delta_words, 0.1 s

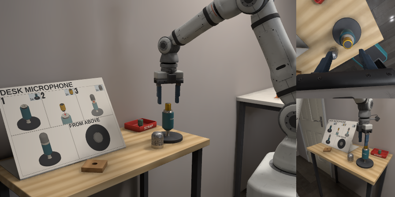R 83 264 1287, 0 100 0, 96 0 28, 65. Camera 1236, 0 19 98, 100 0 0

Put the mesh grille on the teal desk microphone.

R left 14 down 26 near 34 tipaway 0
